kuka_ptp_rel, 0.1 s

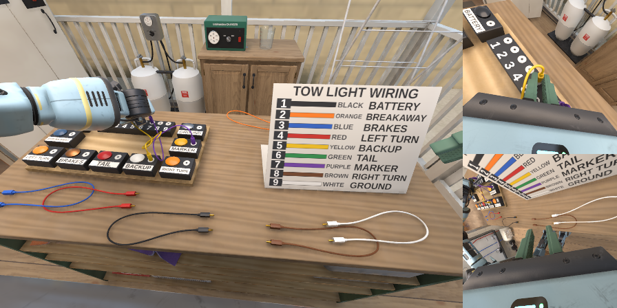R joints 129 81 -86 108 -54 84 -149, 422 -343 1120, 10 58 -81, 3 -82 -58, 26. L joints 122 35 -125 71 -130 61 -78, 715 416 938, 57 52 -63, 68 -73 0, 11. Torso joints 436. Base. Head 5 47. Camera 175 6 1347, 68 6 -73, 8 -100 0

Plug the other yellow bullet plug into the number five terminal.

L: PTP_REL {A1 -0.39, A2 -0.15, A3 -0.02, A4 -0.34, A5 -0.17, A6 -0.24, A7 0.18}
L: GRIP(0.0)
